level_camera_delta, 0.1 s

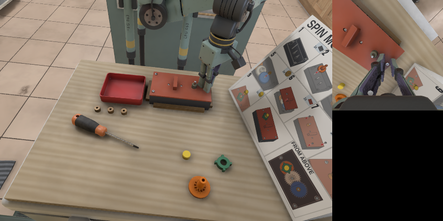R 160 437 471, 0 100 0, 80 0 60, 14. Base. Camera 516, 5 78 63, 100 -7 0

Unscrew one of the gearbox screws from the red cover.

R502500501500561500500
